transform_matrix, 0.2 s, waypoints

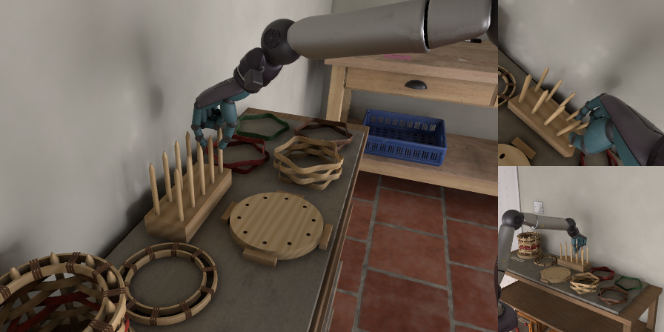R 712 -3 151, 7 1 -100, 98 16 7, 8, tips 20 28 124, 21 66 126, 6 35 74, -9 33 67, -20 34 60. Base. Camera 390 637 525, 31 -80 -52, -93 -36 1
matrix: -0.159 0.985 0.067 0.712 0.987 0.159 0.007 -0.003 -0.004 0.067 -0.998 0.151; gripper: 0.008; thumb: 0.020 0.028 0.124; index: 0.021 0.066 0.126; middle: 0.006 0.035 0.074; ring: -0.009 0.033 0.067; little: -0.020 0.034 0.060
base: 0.000 0.000 0.000

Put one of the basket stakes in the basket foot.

gripper: 0.003; thumb: 0.019 0.031 0.125; index: 0.022 0.063 0.126; little: -0.019 0.034 0.060
